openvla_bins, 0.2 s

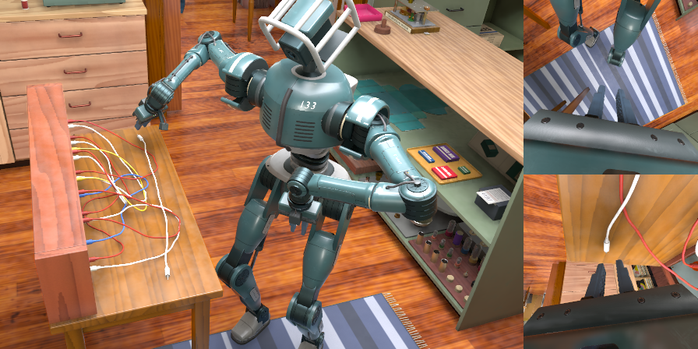R -429 -177 1978, -49 42 76, -64 41 -65, 20. L 106 157 1601, 2 66 75, 92 27 -26, 21. Base. Camera 1979, 7 -81 -58

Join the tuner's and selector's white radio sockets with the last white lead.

128 136 118 129 124 125 47 128 128 128 128 128 128 48 131 125 122
